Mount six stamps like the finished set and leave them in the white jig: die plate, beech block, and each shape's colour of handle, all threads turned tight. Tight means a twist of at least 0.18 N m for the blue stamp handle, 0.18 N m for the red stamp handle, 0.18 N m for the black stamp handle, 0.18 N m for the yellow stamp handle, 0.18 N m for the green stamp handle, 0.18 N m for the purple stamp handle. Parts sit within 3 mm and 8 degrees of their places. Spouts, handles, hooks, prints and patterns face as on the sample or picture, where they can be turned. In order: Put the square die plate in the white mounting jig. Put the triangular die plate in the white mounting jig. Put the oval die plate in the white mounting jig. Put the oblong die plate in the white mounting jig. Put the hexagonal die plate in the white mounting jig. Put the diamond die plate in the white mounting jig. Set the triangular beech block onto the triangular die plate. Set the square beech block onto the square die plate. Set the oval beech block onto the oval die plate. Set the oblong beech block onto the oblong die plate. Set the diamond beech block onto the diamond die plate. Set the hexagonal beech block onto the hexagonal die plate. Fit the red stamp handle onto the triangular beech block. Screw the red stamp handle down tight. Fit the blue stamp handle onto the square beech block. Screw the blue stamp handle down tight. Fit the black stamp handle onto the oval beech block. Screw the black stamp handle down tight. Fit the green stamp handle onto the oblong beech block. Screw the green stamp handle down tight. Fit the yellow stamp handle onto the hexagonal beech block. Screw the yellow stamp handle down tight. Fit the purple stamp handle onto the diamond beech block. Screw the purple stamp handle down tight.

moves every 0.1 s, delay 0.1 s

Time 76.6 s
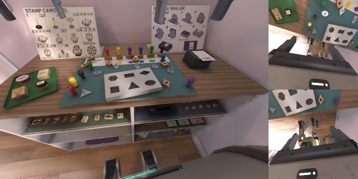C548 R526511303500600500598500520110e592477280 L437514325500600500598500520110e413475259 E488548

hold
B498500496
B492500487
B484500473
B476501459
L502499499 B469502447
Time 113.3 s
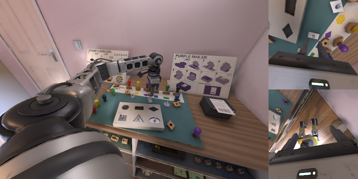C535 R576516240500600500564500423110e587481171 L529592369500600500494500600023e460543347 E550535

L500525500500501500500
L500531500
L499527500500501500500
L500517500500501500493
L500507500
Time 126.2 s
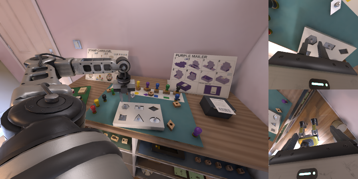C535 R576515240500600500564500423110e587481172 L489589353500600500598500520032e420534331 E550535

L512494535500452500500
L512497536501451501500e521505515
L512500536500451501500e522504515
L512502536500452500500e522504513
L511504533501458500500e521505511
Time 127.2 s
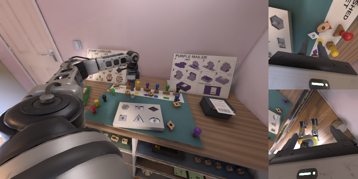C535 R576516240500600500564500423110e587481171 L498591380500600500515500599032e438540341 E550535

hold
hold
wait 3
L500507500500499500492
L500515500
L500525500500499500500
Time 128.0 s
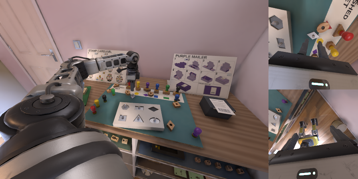C535 R576516240500600500564500423110e587481171 L498593380500600500514500599024e438540341 E550535

L500531500500498500500
L500527500
L500517500500500500493
L500507500
L500502500500500500483
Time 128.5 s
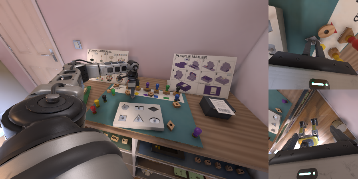C535 R576516240500600500564500423110e587481171 L498605380500600500513500599017e438543341 E550535

hold
hold
hold
L500498500
L500492500
L501483499500502500500
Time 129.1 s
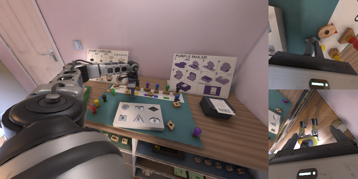C535 R576516240500600500564500423110e587481171 L498604380500600500513500599011e438542341 E550535

L505471494500510500500
L511463487500521500500
L521469475500535500500
L531480463500545500500
L537491456500550500500
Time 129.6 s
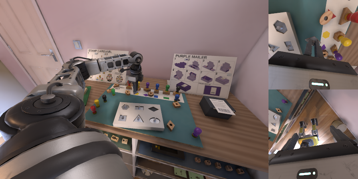C535 R576516240500600500564500423110e587481171 L507589370500600501557500582011e440541342 E550535

L538497455499551500500e521502507
L538502455499551500500e527501508
L537505456500550500500
L531511462500543500500
L524517470499533500500
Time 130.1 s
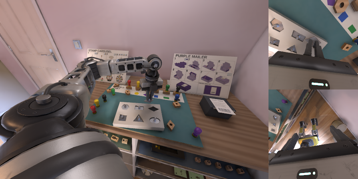C535 R576515240500600500564500423110e587481171 L526590347500600501600500506011e454542346 E550535

L514518483499519500500
L505514494
L500507500
hold
L500500501
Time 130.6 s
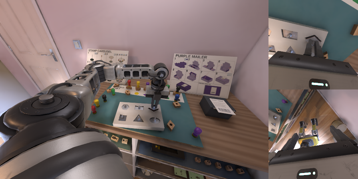C535 R576515240500600500564500423110e587481171 L529596343500600500599500489011e458545346 E550535

hold
L500500500
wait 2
L500501500
L500503500
L500505500
L500506500
L500507500
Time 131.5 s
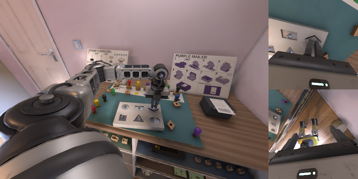C535 R576515240500600500564500423110e587481171 L529598343500600500599500490011e457545346 E550535

L500507500
L500506500
L500504500
hold
L500500500
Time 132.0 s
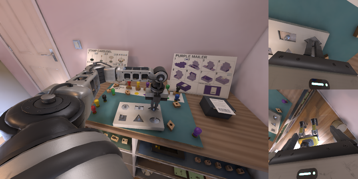C535 R576515240500600500564500423110e587481171 L529600343500600500599500490011e457546346 E550535

hold
hold
hold
L500500500500500500511
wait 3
L500495500
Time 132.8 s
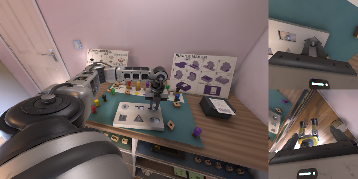C535 R576515240500600500564500423110e587481171 L529600343500600500599500490022e457546346 E550535

L500487500
L496477504500498500500
L490468510500495500500
L478469522500489500539
L466480536500483500500
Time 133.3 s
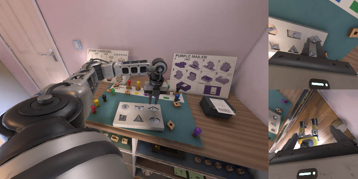C535 R576515240500600500564500423110e587481171 L525588348500600500600500498023e453542346 E550535

L457491545500479500500
L453497548500478500500
L453500548500478500500
L454500548500478500500
L454500548500478501500
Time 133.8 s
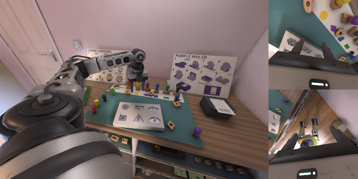C535 R576515240500600500564500423110e587481171 L501586372501600499593500537061e437539341 E550535

L453500549500478501500
L453501549501478500500
L454500548501478500500
L454500548501479500500
L455501549501479501500e514497507
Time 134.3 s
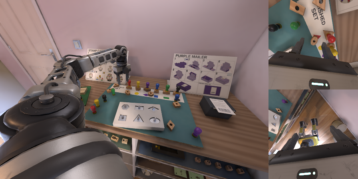C535 R576515240500600500564500423110e587481171 L476586398501600499571500571061e434538340 E550535

L459504544501481501500e522497511
L467508536501486500500e525501510
L478512524501492500500
L490511512
L498507505
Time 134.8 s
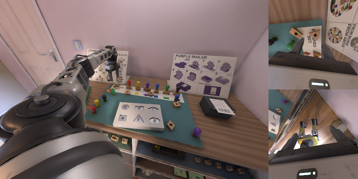C535 R576516240500600500564500423110e587481171 L461590414501600500553500585061e445539344 E550535

hold
L501501501500500501500
hold
hold
hold
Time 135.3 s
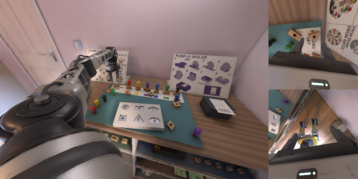C535 R576516240500600500564500423110e587481171 L461591415500600500554500584061e446539344 E550535

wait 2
L499508499500500500496
L498517499
L498528499
L500533499
L500528499
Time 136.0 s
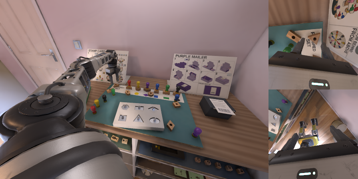C535 R576516240500600500564500423110e587481171 L460600414500600500554500584057e445543344 E550535

L500518500500500500493
L500508500
L500502500500500500460
L500500500500500500460
L500500500500500500490
